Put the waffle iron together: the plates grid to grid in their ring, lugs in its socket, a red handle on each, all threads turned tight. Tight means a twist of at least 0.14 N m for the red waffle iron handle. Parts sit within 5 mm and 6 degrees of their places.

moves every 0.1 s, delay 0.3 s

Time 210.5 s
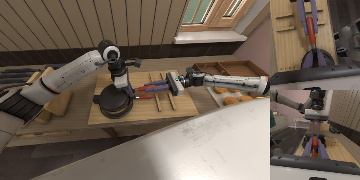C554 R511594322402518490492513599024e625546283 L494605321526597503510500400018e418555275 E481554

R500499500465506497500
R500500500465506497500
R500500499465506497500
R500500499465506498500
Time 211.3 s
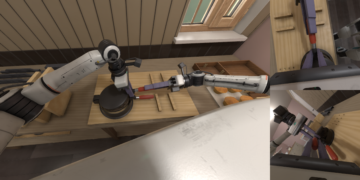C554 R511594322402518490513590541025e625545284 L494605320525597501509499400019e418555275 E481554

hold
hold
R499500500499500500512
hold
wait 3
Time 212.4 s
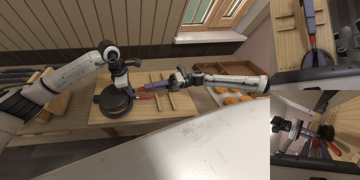C554 R511594322402518490516596523036e625545284 L494605321525597503510500400018e418555275 E481554

hold
R500500499509499501500
R500500499520497502500
R501500500531494502500
R501500500539491503500
R501500499543490502500e500498501
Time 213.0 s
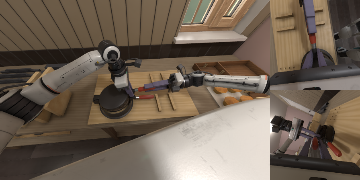C554 R511594322402518490515595528036e625545284 L494605320525597503510500400018e418555275 E481554

R501500499544490500500
R501500500544489497500
R501502500541489495500
R500501500533492495500
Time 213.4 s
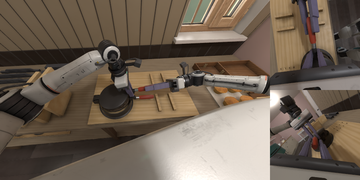C554 R512594322403519489504566575036e625545284 L494605320525597503510500400018e418555274 E481554

R500500500524495495464
R500500500513497497500
R500500500
hold
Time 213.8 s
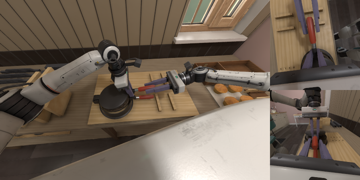C554 R512595322405531489493511599036e626543283 L494605320525597503510500400018e418555275 E481554

hold
hold
hold
hold
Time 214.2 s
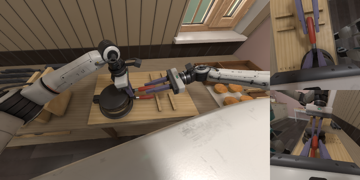C554 R512595322407534491490500599024e627542283 L494605320525597503510500400018e418555275 E481554

L499497500500500499521
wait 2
L499497500500500500500
R499498500
hold
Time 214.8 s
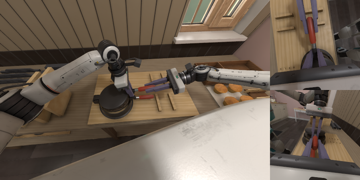C554 R512595322407534491490500599024e627542283 L494605321526597503510500401029e418555274 E481554

R500502500500500501500 L499497500
R502509501499500504500 L498491499
R503515501499500506500 L496484499
R504519501499500507500 L495479500
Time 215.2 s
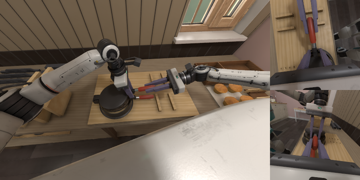C554 R512595322406534491490500599024e627542283 L494604321526597503510500401039e418555275 E481554

R503519500499500507500 L494477499
R503516500499500506500 L493476499
R502513500500500504500 L494479499
R502510500500500503500 L496482500
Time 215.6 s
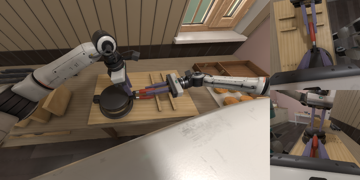C554 R513601323404526490490500599024e625547284 L492598320526597503510500400039e417552275 E481554

R501507500499500502500 L497488500
hold
hold
hold
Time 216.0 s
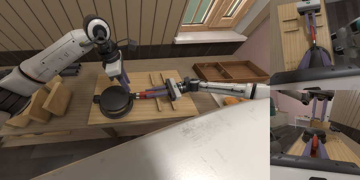C554 R514608323402517490489499599024e623554284 L490588320526597503510500400039e415547276 E481554

R501500499499501499516
hold
hold
hold
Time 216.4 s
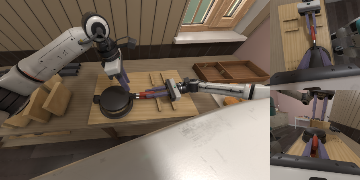C554 R514609323402517490489499599024e622555285 L489587320526597503510500400039e415546276 E481554

R500500500
R500500500500500500500
hold
hold
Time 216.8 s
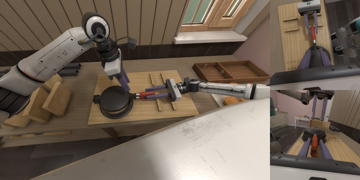C554 R514608323402517490490500600040e623554284 L489587320526597503510500400039e415546276 E481554

hold
R504493500500499499500 L493497497
R510485501500499496500 L485494494
R516475502501500493500 L476490490
R521468502501500489500 L468487487
R525464502501500482500 L462485485e468492483
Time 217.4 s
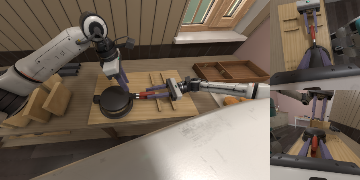C554 R515607323402518490490500599040e623553284 L488587320526597503510500400039e414546275 E481554

R527462501502499477500 L459484484e464486479
R526464501502499475500 L461485484
R525468502501500475500 L467487486
R520476503501500480500 L475490490e480490484
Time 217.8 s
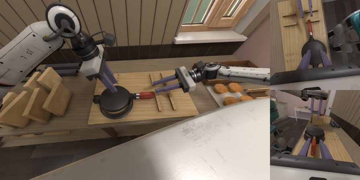C554 R526592324409540490490500599040e629536279 L473581313526597503510501401039e402545269 E481554

R514484502501500487500 L482493493e484485487
R507492501500500494500 L491496497
hold
R500500500500500500500
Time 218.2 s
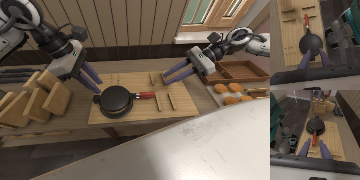C554 R535580325426566492489500599040e632525272 L461576308526596503510501401039e391540261 E481554

R500500500 L500500500
hold
hold
hold
